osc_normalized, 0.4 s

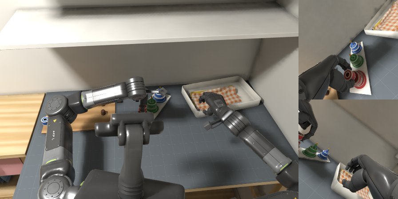R 626 -198 106, 54 30 -79, 69 38 61, 30, tips 15 24 124, 21 69 125, 4 69 125, -13 70 122, -28 72 109. L 587 68 88, 0 0 -100, -99 -11 0, 28, tips 16 -24 124, 24 -66 126, 7 -68 125, -10 -43 56, -22 -42 51. Base. Camera -198 -105 855, 73 14 -67, 19 -98 1

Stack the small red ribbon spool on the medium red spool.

[0.000, 0.000, 0.000, 0.000, 0.000, 0.000, 0.37, 0.000, 0.000, 0.000, 0.000, 0.000, 0.000, 0.000, 0.000, 0.000, 0.000, 0.000, 0.000, 0.000, 0.000, 0.000, 0.001, -0.001, -0.066, 0.000, 0.000, 0.000, 0.72, 0.000, 0.000, 0.000, 0.000, 0.000, 0.000, 0.000, 0.000, 0.000, 0.000, 0.000, 0.000, 0.000, 0.000, 0.000, 0.000, 0.000, 0.000]
